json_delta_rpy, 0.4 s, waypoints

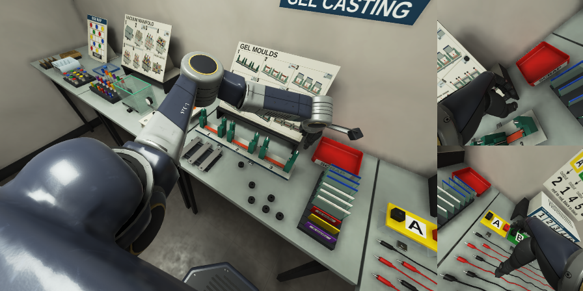R 452 -360 203, 0 0 -100, 100 0 0, 96, tips 15 -12 123, 21 106 124, 4 106 125, -13 107 122, -28 104 102. L 639 43 134, -1 -1 -100, -100 1 1, 14, tips 15 -32 125, 24 -61 125, 6 -62 125, -10 -40 66, -22 -39 60. Base. Head 37 49. Camera 96 46 618, 52 40 -75, 60 -80 0

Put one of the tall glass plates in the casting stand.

{"right": {"position": {"x": -0.1, "y": -0.5, "z": -0.2}}, "left": {"position": {"x": 1.8, "y": -156.1, "z": -13.4}, "rotation": {"roll": 0.3, "pitch": -0.3, "yaw": 0.0}, "thumb": {"thumb_x": 0.6, "thumb_y": 0.1, "thumb_z": 0.0}, "index": {"index_x": 0.0, "index_y": 0.1, "index_z": 0.0}, "middle": {"middle_x": 0.0, "middle_y": 0.6, "middle_z": 0.0}, "ring": {"ring_x": 0.0, "ring_y": 0.3, "ring_z": 0.5}, "little": {"little_x": 0.4, "little_y": -0.1, "little_z": 0.3}}}
